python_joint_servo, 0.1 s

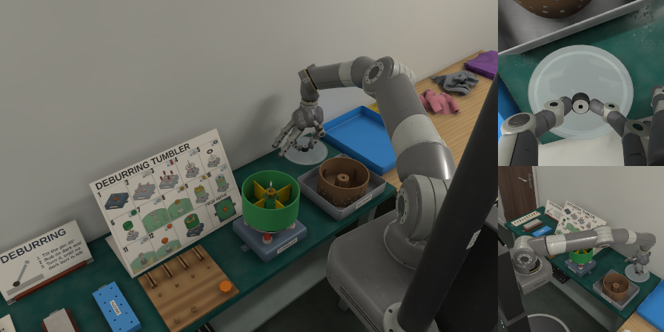R joints 33 77 34 51 -58 71 -100, 751 -234 867, 0 0 -100, 23 97 0, 24, tips 0 -25 175, 30 109 169, 0 22 178, -30 110 169. Torso joints 867. Base. Camera -245 574 1812, 67 -38 -64, -50 -87 -1
arm.servo_j([0.576, 1.340, 0.592, 0.898, -1.015, 1.244, -1.737])
arm.gripper.move(0.024)
arm.move_thumb(0.000, -0.025, 0.175)
arm.move_index(0.030, 0.109, 0.169)
arm.move_middle(0.000, 0.022, 0.178)
arm.move_ring(-0.030, 0.110, 0.169)
torso.move(0.867)
base.move(0.000, 0.000, 0.000)

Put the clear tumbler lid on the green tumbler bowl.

arm.servo_j([0.614, 1.215, 0.605, 1.055, -1.001, 1.233, -1.697])
arm.gripper.move(0.009)
arm.move_thumb(0.000, -0.013, 0.171)
arm.move_index(0.030, 0.104, 0.173)
arm.move_middle(0.000, 0.002, 0.170)
arm.move_ring(-0.030, 0.102, 0.174)
